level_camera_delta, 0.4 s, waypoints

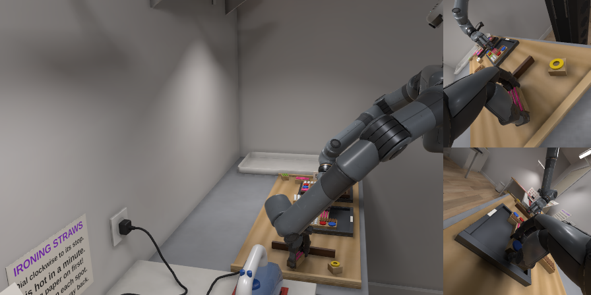R 386 666 1549, -16 95 -26, -25 -29 -92, 33, tips 17 23 123, 26 72 125, 6 72 125, -14 43 56. L 214 676 1186, -1 100 0, -53 0 -85, 62, tips 17 -7 123, 27 -85 124, 6 -85 125, -13 -40 66. Base. Camera 709, -1 26 97, 100 3 0

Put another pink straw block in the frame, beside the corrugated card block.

R499492496476498498502t500498500i500499500m500500500r500499505 L500478500500500500483t501488500i500506500m500505500r500500496 B500500500
